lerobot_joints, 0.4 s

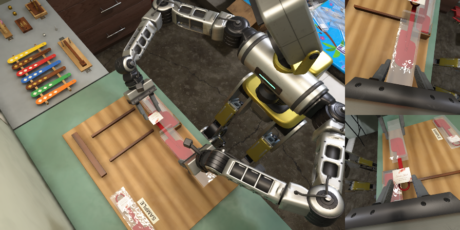R joints 81 66 -87 95 -51 68 -74, 440 -215 114, -3 71 -71, 100 5 0, 49. L joints 100 32 -108 104 -73 48 -23, 430 5 94, 3 -50 -87, -100 -5 0, 62. Torso joints 353. Base. Camera 713 214 1065, -31 -35 -88, -80 60 4
{"right_j1.pos": 80.9, "right_j2.pos": 66.0, "right_j3.pos": -86.6, "right_j4.pos": 95.4, "right_j5.pos": -51.2, "right_j6.pos": 68.2, "right_j7.pos": -73.6, "right_grip.pos": 44, "left_j1.pos": 99.6, "left_j2.pos": 32.0, "left_j3.pos": -107.9, "left_j4.pos": 103.8, "left_j5.pos": -73.5, "left_j6.pos": 47.6, "left_j7.pos": -23.2, "left_grip.pos": 56, "t1.pos": 353.0, "forward.pos": 0.0, "left.pos": 0.0, "turn_left.pos": 0.0}

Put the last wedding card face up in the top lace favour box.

{"right_j1.pos": 78.6, "right_j2.pos": 65.0, "right_j3.pos": -87.2, "right_j4.pos": 95.7, "right_j5.pos": -52.2, "right_j6.pos": 65.4, "right_j7.pos": -74.3, "right_grip.pos": 44, "left_j1.pos": 99.5, "left_j2.pos": 32.1, "left_j3.pos": -107.9, "left_j4.pos": 103.8, "left_j5.pos": -73.5, "left_j6.pos": 47.6, "left_j7.pos": -23.2, "left_grip.pos": 52, "t1.pos": 353.1, "forward.pos": 0.0, "left.pos": 0.0, "turn_left.pos": 0.0}
